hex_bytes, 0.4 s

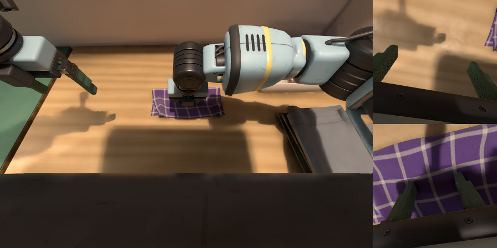R 2 406 311, -2 96 29, 100 1 4, 60. L -282 254 231, 0 98 19, 100 0 -1, 110. Base. Head 0 62. Camera 1223, 0 88 47, 100 0 0

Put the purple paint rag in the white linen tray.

7FC8008147F17FD7FC8B28068007FB800800800010800800800800800
